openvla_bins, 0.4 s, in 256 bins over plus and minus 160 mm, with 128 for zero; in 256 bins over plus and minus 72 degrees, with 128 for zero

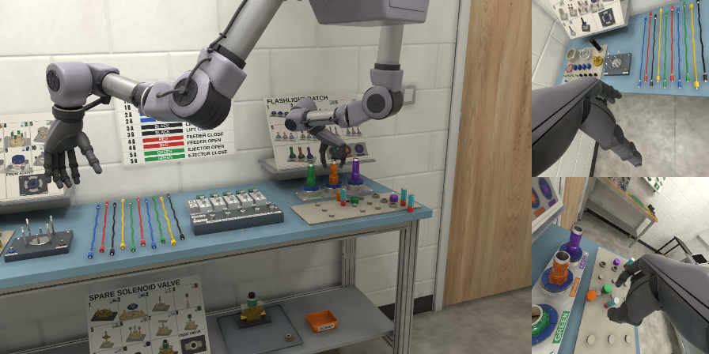R 240 -43 1525, 3 96 28, 100 -1 -5, 25, tips 15 19 125, 23 74 125, 5 43 74, -11 40 66, -27 38 59. L -423 -4 1002, 35 93 8, 76 -24 -60, 96, tips 15 12 123, 26 -105 124, 5 -106 125, -16 -106 122, -40 -102 103. Base. Camera 1402, -3 -96 -28

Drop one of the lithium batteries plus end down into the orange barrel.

148 168 114 127 122 127 66 128 128 128 128 128 128 128 128 128 128 128 128 128 128 128 128 128 128 128 128 128 255 128 128 128 128 128 128 128 128 128 128 128 128 128 128 128 128 128 128
